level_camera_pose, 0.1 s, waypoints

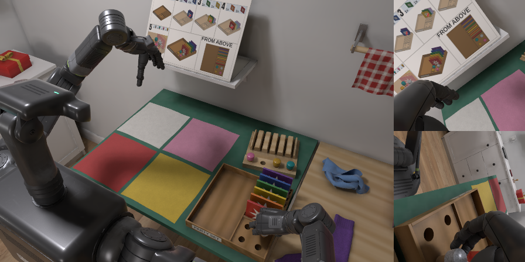R 189 889 511, 5 91 42, -99 -1 13, 23, tips 15 26 124, 24 65 125, 6 63 125, -10 43 56, -22 42 51. L -167 533 875, 0 100 0, -51 0 -86, 96, tips 15 12 123, 21 -106 124, 4 -106 125, -13 -107 122, -28 -104 102. Base. Camera 956, -2 67 74, 100 3 0
R547722378505591542401499513023t500500500i500500500m500500500r500500500l500500500 L458633469500600500449500414096t500500500i500500500m500500500r500500500l500500500 B500500500

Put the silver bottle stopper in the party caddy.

R547723378505591542401499514008t501511498i500495499m500494498r500499501
